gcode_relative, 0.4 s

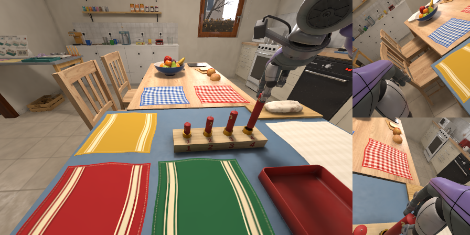R 555 -279 181, 0 0 -100, 86 -51 0, 14, tips 15 31 124, 24 60 126, 6 60 126, -10 43 56. L 459 416 287, 0 0 -100, -100 0 0, 96, tips 15 12 123, 21 -106 124, 4 -106 125, -13 -107 122. Base. Camera 236 -4 333, 82 -4 -57, -5 -100 0

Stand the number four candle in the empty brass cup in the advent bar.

T1 G91 G1 X1.2 Y0.2 Z-5.0 A0.0 B0.0 C0.0 S0.4
